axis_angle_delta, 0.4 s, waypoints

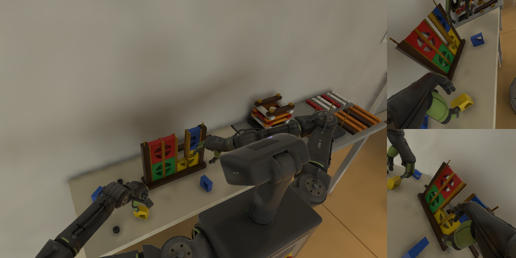R 419 -104 920, 22 15 -96, 79 56 27, 52, tips 17 23 125, 22 99 124, 3 80 126, -10 39 61, -21 38 55. L 381 212 852, 0 -1 -100, -70 71 0, 37, tips 15 -20 124, 24 -73 125, 7 -73 126, -10 -40 66, -21 -39 60. Base. Camera -190 346 1736, 64 -40 -66, -49 -87 5

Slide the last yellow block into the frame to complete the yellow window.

right position: 0.0 0.0 0.0; gripper: 1.3; thumb: 0.6 4.1 -1.9; index: 0.2 1.9 -0.7; middle: 0.1 -2.0 -0.6; ring: 0.0 -0.1 -0.2; little: 0.0 -0.1 -0.1
left position: 0.0 0.0 0.0; thumb: 0.0 0.1 0.0; index: 0.0 0.0 0.0; little: 0.0 0.0 0.0
base: 0.0 0.0 0.0
